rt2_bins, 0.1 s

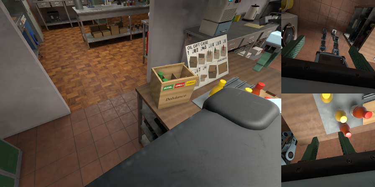R 185 -650 1192, 0 0 -100, -8 -100 0, 49. L 414 122 1383, 0 0 -100, 0 -100 0, 110. Base. Head -33 44. Camera 95 -45 1437, 60 -39 -69, -54 -84 0

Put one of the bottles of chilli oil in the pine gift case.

0 113 116 127 128 129 120 132 128 128 128 128 128 128 0 128 128 128 128 128
